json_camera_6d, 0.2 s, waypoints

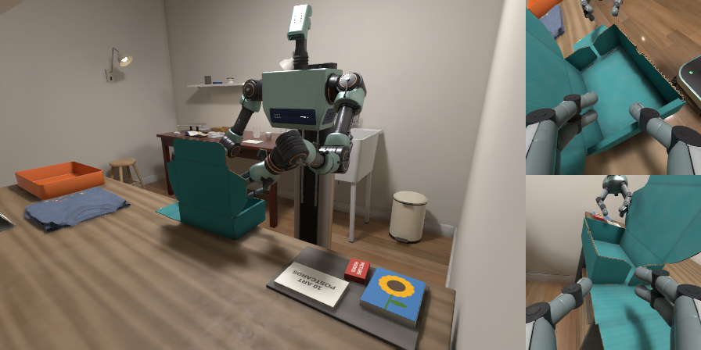R -253 38 1106, 54 44 -72, -73 -18 -66, 50, tips 0 -34 146, 12 33 147, -12 33 147. L -57 56 873, -57 54 62, 81 24 53, 36, tips 0 27 146, 12 -26 147, -12 -26 147. Base. Camera 1230, -2 -96 -29
{"right": {"position": [-0.253, 0.038, 1.106], "rotation": [0.423, -0.878, -0.226, -0.731, -0.182, -0.658], "gripper": 0.050, "thumb": [0.000, -0.034, 0.146], "index": [0.012, 0.033, 0.147], "middle": [-0.012, 0.033, 0.147]}, "left": {"position": [-0.057, 0.056, 0.873], "rotation": [-0.140, -0.808, 0.572, 0.813, 0.236, 0.533], "gripper": 0.036, "thumb": [0.000, 0.027, 0.146], "index": [0.012, -0.026, 0.147], "middle": [-0.012, -0.026, 0.147]}, "base": [0.000, 0.000, 0.000]}

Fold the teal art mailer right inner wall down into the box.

{"right": {"position": [-0.248, 0.044, 1.124], "rotation": [0.475, -0.858, -0.196, -0.734, -0.262, -0.627], "gripper": 0.050, "thumb": [0.000, -0.034, 0.146], "index": [0.012, 0.033, 0.147], "middle": [-0.012, 0.033, 0.147]}, "left": {"position": [-0.057, 0.055, 0.873], "rotation": [-0.186, -0.830, 0.525, 0.795, 0.187, 0.577], "gripper": 0.036, "thumb": [0.000, 0.028, 0.145], "index": [0.012, -0.026, 0.147], "middle": [-0.012, -0.026, 0.146]}, "base": [0.000, 0.000, 0.000]}
